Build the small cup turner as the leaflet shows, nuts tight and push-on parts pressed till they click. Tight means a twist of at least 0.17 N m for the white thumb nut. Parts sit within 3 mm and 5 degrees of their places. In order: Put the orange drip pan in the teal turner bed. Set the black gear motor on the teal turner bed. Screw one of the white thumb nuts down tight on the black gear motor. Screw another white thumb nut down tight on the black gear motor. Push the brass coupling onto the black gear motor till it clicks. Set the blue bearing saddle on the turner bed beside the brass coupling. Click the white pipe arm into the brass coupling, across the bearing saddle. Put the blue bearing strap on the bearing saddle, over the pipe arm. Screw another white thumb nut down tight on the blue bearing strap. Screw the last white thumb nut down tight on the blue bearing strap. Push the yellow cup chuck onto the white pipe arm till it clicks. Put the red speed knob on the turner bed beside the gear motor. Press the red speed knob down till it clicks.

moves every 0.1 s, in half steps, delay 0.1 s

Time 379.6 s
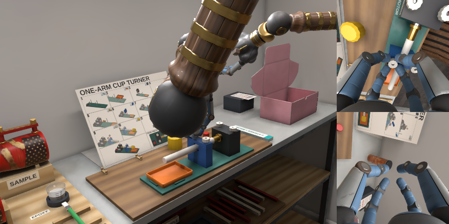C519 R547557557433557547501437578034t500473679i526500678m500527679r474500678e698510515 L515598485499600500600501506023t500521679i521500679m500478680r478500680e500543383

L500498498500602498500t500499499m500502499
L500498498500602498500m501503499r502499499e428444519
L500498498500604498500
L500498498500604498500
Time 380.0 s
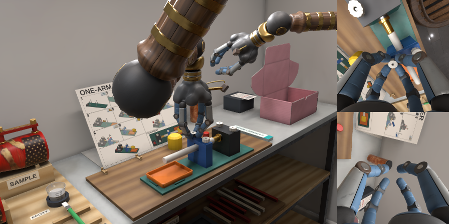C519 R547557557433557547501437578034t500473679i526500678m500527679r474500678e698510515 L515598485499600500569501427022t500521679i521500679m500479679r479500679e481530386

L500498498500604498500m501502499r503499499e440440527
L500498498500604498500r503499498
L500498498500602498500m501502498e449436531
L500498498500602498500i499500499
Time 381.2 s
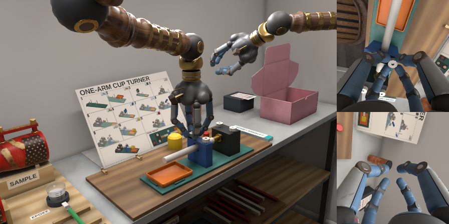C519 R547557557433557547501437578034t500473679i526500678m500527679r474500678e698510515 L515598485499600500400499502022t500521679i521499679m500479679r479500679e457491406

L500498498500602500500t500497499e491446537
L501498496500604500500r503499500
L500498498500604498500i497502499
L500498498500602498500i497502499e501450535
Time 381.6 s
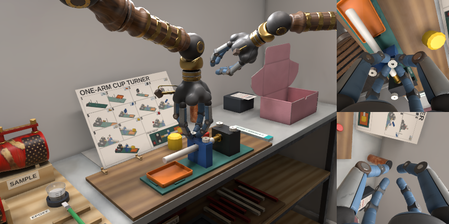C519 R547557557433557547501437578034t500473679i526500678m500527679r474500678e698510515 L515598485499600500424499565021t500520679i521499679m500479679r480500679e456482412

L499498496500596500500i497502498m501503499
L499498496500560500500r502500499
L500498498500520500500i497502498
hold
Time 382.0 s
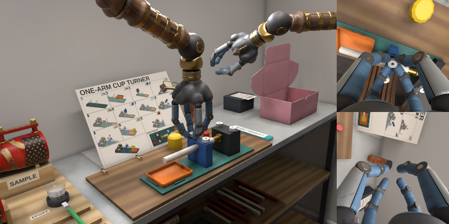C519 R547557557433557547502437578034t500473679i526500678m500527679r474500678e698510514 L515598485500600500479500598021t500520679i521500679m500479679r480500679e456473418

hold
Li496501499
Lt500501499i499501499m502501499r499500498
L500500498500496500500t500506499i504501499m502496499r494500498
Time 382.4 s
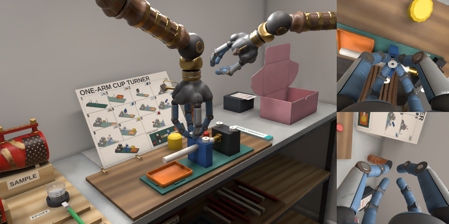C519 R547557557433557547501437578034t500473679i526500678m500527679r474500678e698510514 L515598485500600500479500598021t500520679i521501679m499479679r480500679e456473418

L500500498500486500500t500507499i505501499m502495499r493500499
L500498498502458500500t500505500i505500499m501495499
L499498496502432500500t500502501i503499501m499497501r498500501
L501498496500418500500t500500501e499534478
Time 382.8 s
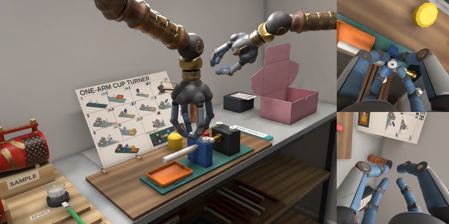C519 R547557557433557547501437578034t500473679i526500678m500527679r474500678e698510514 L515598485500600500458500591033t500527678i525501678m501474678r473500678e456475417

L499500496500422500500
L500500498500452500500
hold
L500498498500498500500
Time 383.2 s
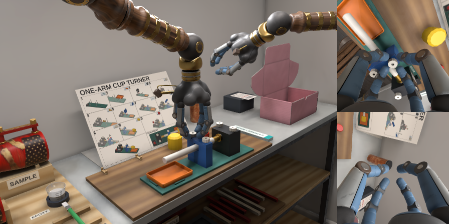C519 R547557557433557547501437578034t500473679i526500678m500527679r474500678e698510515 L514599485500600500422500563034t500527679i527500679m500473679r474500678e456482412

hold
Lt500499500m500501500
L502498498502504500500t500495500i495500500m500505500r504500501
L501498496502508500500m500506500
L499498496500514500500t500495500i495500500r505500500
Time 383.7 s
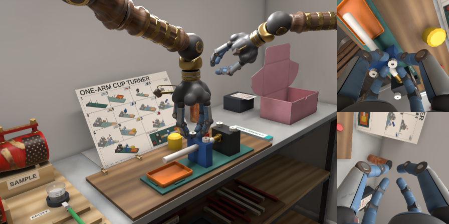C519 R547557557433557547501437578034t500473679i526500678m500527679r474500678e698510515 L515598485500600500424500564028t500524679i524500679m500476679r475500679e456482412

L500500498500518500500t500497499i496500498m500505498r505500498
L500500498500534500500t500492496i489500494m500512494r512500494
L499498496500558500500t500499500i499500500m500501500r501500500
L500498498500554500500m500502499
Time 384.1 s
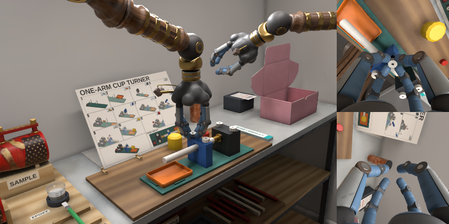C519 R547557557433557547501437578034t500473679i526500678m500527679r474500678e698510515 L515599485500600500439500579020t500520678i520500678m499480678r480500678e456479414

L500498498500526500500t500496498i494501497m501507496r506499497
Lt500492495i488501493m502513493r512499493
Lt500494497i490501495m503510495r509499495
Li492501496r507499496
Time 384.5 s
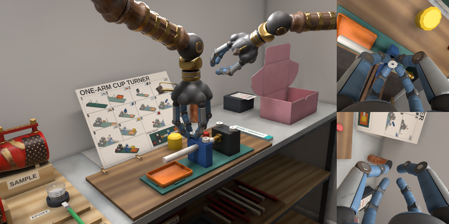C519 R547557557433557547501437578034t500473679i526500678m500527679r474500678e698510515 L515599485500600500455500589020t500519678i520500678m499480678r481500678e456477415

Lt500493497i489501495m503512494r510499495
L499498496500506500500t500490494i485501491m503516491r515499492
L499498496500532500500t500484490i476501485m503526484r524499485e504482518
L500498498500552500500t500481489i473501483m503528482r527499483
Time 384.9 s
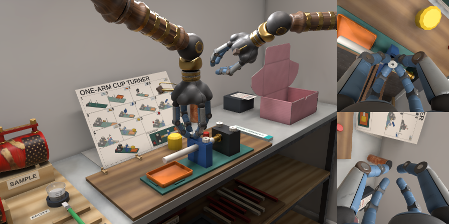C519 R547557557433557547501437578034t500473679i526500678m500527679r474500678e698510515 L515599485500600500464500593019t500519678i519500677m499481678r481500677e456476416

L500496498500536500500t500482489i473501483m503528482
hold
L499496496502502500500
hold
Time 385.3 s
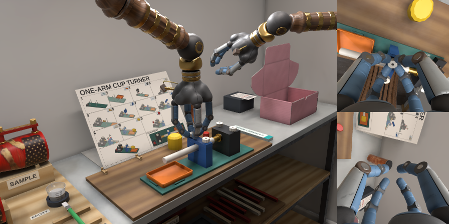C519 R547557557433557547501437578034t500473679i526500678m500527679r474500678e698510515 L515599485500600500479500598018t500518678i519500677m499481678r482500677e456474418

hold
L500496498500530502500
L500496498500554502500
L500496498500540500500
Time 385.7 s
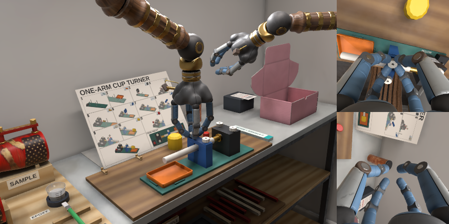C519 R547557557433557547501437578034t500473679i526500678m500527679r474500678e698510515 L515599485500600500494500600018t500518678i519500677m499481678r482501677e456473419

hold
Li473503483m505528482r526497483
hold
Lt500486492i479502488m504522487r520497488
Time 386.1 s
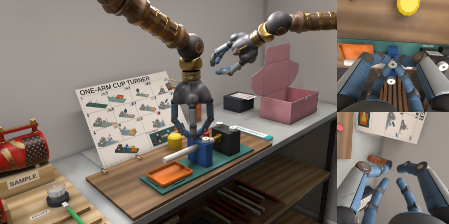C519 R547557557433557547501437578034t500473679i526500678m500527679r474500678e698510515 L515599485500600500505500600018t500518678i519499677m499481678r481501677e456471420

L500498498500496500500t500495497i493501496m501508496r507499496
L500498498500488500500t500501500i500499500m499500500r500501500
L499498496500462500500t500501500i501500500m500499500r499501500e498510492
L499498496500436500500t500502500i502500500m500499500r499501500
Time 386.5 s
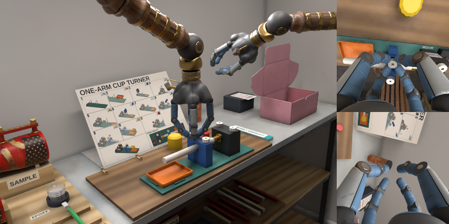C519 R547557557433557547501437578034t500473679i526500678m500527679r474500678e698510515 L515599485500600500497500600021t500520678i521499678m498479679r480500678e456471420

L500498498500424500500t500502499i502500499m500498499r498501499
L500500498500420500500t500503499i503499499m499497499r497501499
L502500498500420500500
L501500496500426502500i501500500m500498500r498500500
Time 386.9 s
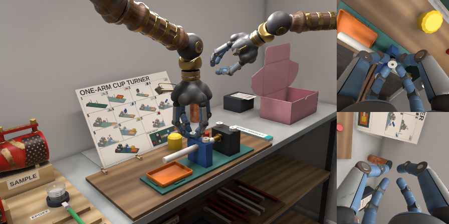C519 R547557557433558547501437578034t500473679i526500678m500527679r474500678e698510515 L515599485501600499437501577028t500523677i524499677m498476678r477501677e456480413

L502498498502456502500t500502501i502501501m501498501r498499501
L501500496502486500500r498499501
L500498498500498500500t500502501i502501501r498499501
Lm501499500
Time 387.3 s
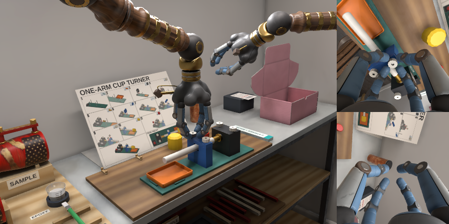C519 R547557557433557547501437578034t500473679i526500678m500527679r474500678e698510515 L515599485500600500422500563031t500525678i525500678m499475678r475500678e456483411

Lt500501501i501500501
Lt500499501i499500501m501502501r501500501
L499500496500506500500t500496501i496500501m501504501r504500501e500490508
L499500496500512500500t500495500i495500500m500505500e500490508
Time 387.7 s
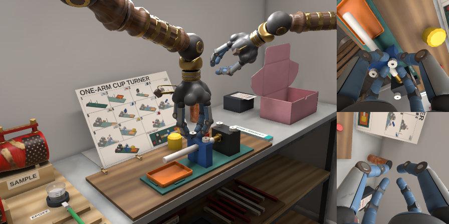C519 R547557557433557547501437578034t500473679i526500678m500527679r474500678e698510515 L515599485500600500423500564029t500524679i525500679m500476679r475500679e456482412

L499500496500516500500t500498499i497500499m500503499r503500499
L499500496500522500500t500493496i490500495m500510495r510500495
L500498498500544500500t500489495i484500492m500516492r516500492
L500498498500560500500t500487494i482500490m501518490r518500490
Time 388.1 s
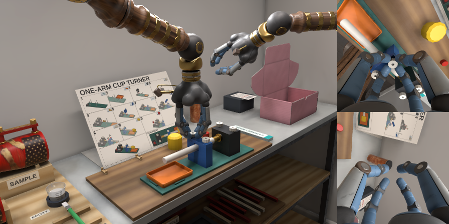C519 R547557557433557547501437578034t500473679i526500678m500527679r474500678e698510515 L515599485500600500434500575021t500520678i520500678m499480678r480500678e456481413

L500498498502544500500t500487493i481501489m502520489r520499489
Li482503490m504519489r519497489
Lt500489494i484505492m505518491r517496491
L502496498500500500500t500490494i486506492m506516491r516495491
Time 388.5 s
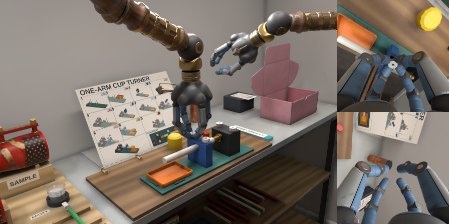C519 R547557557433557547501437578034t500473679i526500678m500527679r474500678e698510515 L514599485500600500455500589018t500519678i518497677m497481678r481503677e456477415

L502496498500506500500t500488493i483506490m506519489r519495489
L502498498500530500500t500483489i475505484m506527483r526495483e503482516
L500498498500550500500t500482489i474505483m506528482r527495482
L500496498500538500500i474506483r527494483
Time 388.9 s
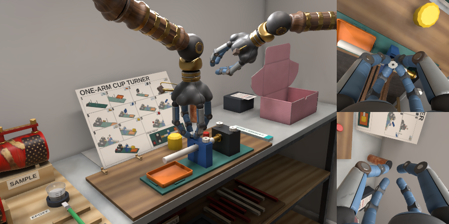C519 R547557557433557547501437578034t500473679i526500678m500527679r474500678e698509514 L514599485500600500473500596018t500518677i518497677m497481678r481502677e456474417

L502496498500516500500
hold
hold
L502496498502530500500i475508483m508528482r527493482
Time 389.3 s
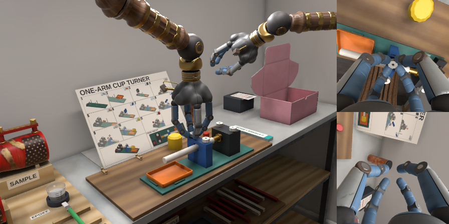C519 R547557557433557547501437578034t500473679i526500678m500527679r474500678e698510514 L514599485500600500479500598018t500519677i518497677m497481678r481502677e456473418

L502496498500554500500
L500496498500540500500
L500496498500516500500t499482489i475509484r527491483
hold
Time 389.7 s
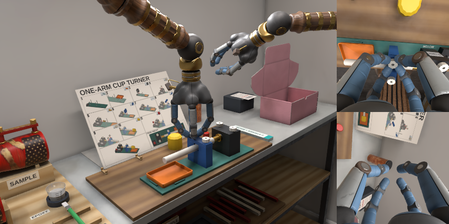C519 R547557557433557547501437578034t500473679i526500678m500527679r474500678e698510514 L514599485500600500505500600018t500519677i518497677m497481678r481502677e457471420

hold
L502496498502530500500t499482489i475510484m510528482
L502496498500554500500e507474523
L502496498500542500500t499482489r527490482
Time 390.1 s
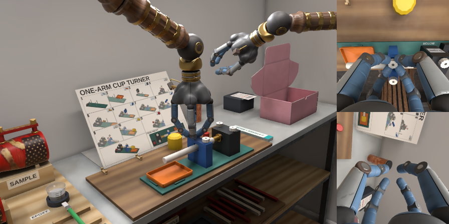C519 R547557557433557547501437578034t500473679i526500678m500527679r474500678e698509514 L514599485500600500519500598018t500519677i518498677m497481677r481502677e457470421

hold
Lt499482489i474512483m511528481r527489482
hold
Lt500501497i499503498m503504497r503497497
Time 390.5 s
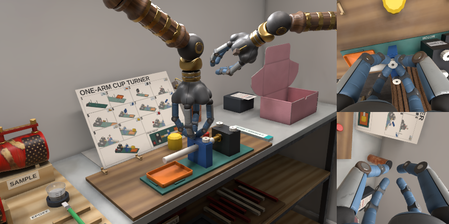C519 R547557557433557547501437578034t500473679i526500678m500527679r474500678e698510514 L515599485500600500530500595018t500519677i518497677m497481678r481502677e457467423

Lt500507499i505500500m500495500r495500500
Lt500507499i505500500m500495500r495500500
L498498498t500508499i505500500m500495500r495500500
Lt500509500i505500500m500495500r495500500
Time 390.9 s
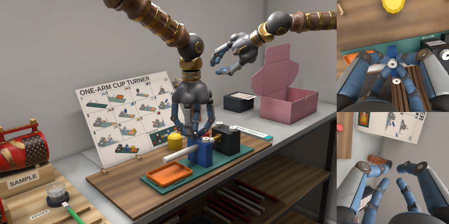C519 R547557557433557547501437578034t500473679i526500678m500527679r474500678e698510514 L515598485500600500531500595029t500526676i523497677m497477677r477502677e457467423

Lt500512502i505501500m501495500r495499500
Lt500514503i505502500m502495500r495498500
Lt500511502i505502499m503495499r495498499
Lt500506501i506502500m502494500r494499500
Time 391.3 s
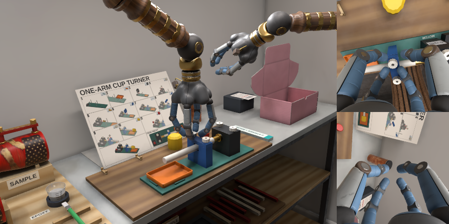C519 R547557557433557547501437578034t500473679i526500678m500527679r474500678e698510514 L515599485500600500531500595050t500541678i529498677m498471677r472501677e457467423

Li507501501m501493501r492500501
Li509501502m500492502r491500502
Li509500501m500492501r491500502
Li508500501m500492501r491500501
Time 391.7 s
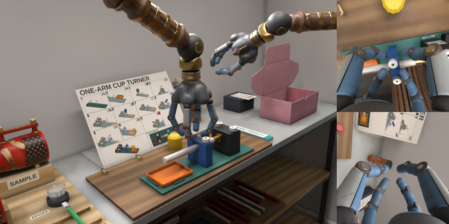C519 R547557557433557547501437578034t500473679i526500678m500527679r474500678e698510514 L515599485500600500531500595063t500544679i539500678m500462678r461500678e457467423

L499496496i506500501m500493501r494500501
L499486496
L500474498502498500500
L495460507507490496500
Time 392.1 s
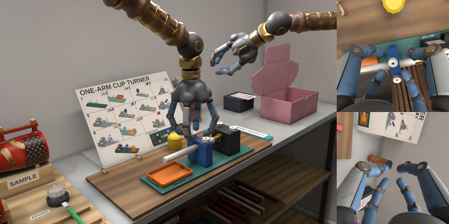C519 R547557557433557547501437578034t500473679i526500678m500527679r474500678e698510514 L514596485500600501530499595069t500544679i544500679m500456679r456500679e456465422

L488452519513478493500
L474464540520462490500
L462486561525452485500
L455512577527448480500e490556451
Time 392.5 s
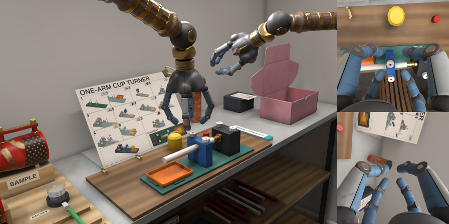C519 R547557557433557547501437578034t500473679i526500678m500527679r474500678e698510514 L510589494506599515505485599070t500544679i545500679m500455679r456500679e451466412

L450532586528448478500e502574459
L455548579526450476500
L462556563526454476500
L476548540521464481500
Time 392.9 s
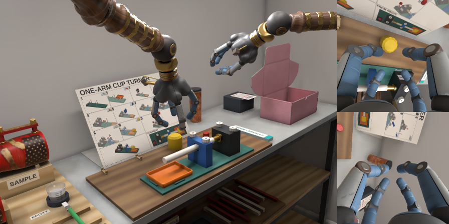C519 R547557557433558547501437578034t500473679i526500678m500527679r474500678e698509514 L501597511513594533469472591070t500544679i545500679m500455679r456500679e452478406

L488534519516476487500
L495516505509488494500
hold
L500500498
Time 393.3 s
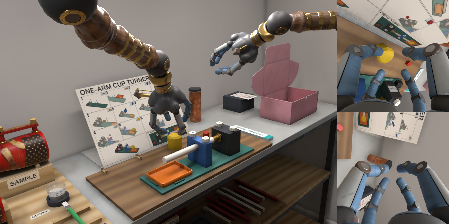C519 R547557557433557547501437578034t500473679i526500678m500527679r474500678e698509514 L499602515515589543453468582070t500544679i545500679m500455679r456500679e454491399

hold
hold
hold
L500508498
L502522498
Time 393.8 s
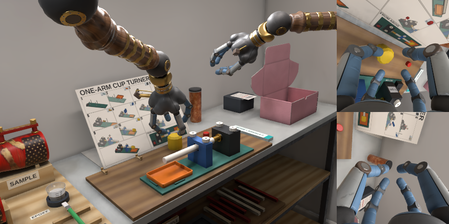C519 R547557557433557547501437578034t500473679i526500678m500527679r474500678e698509514 L499603516514589543454468582070t500544679i545500679m500455679r456500679e455492399

L501536496
L501544496
L499546496
L502542498
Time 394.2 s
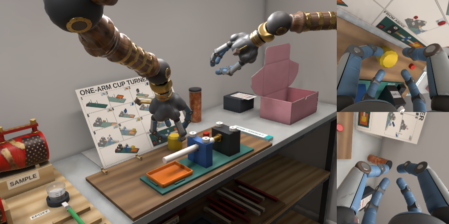C519 R547557557433558547501437578034t500473679i526500678m500527679r474500678e698509514 L499610515515589543454468583070t500544679i545500679m500455679r456500679e457496400

L502532498
L500518498
hold
hold
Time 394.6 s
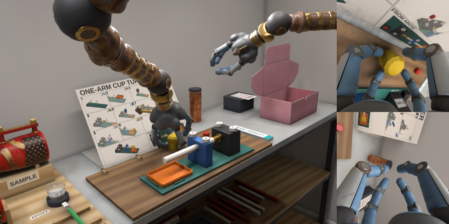C519 R547557557433558547501437578034t500473679i526500678m500527679r474500678e698509514 L499618516515589543454468583070t500544679i545500679m500455679r456500679e460500401

hold
Lt500496500i494500500m500506500r505500500
hold
Lt500496500i494500500m500506500r505500500
Lt500496500i494500500m500506500r505500500
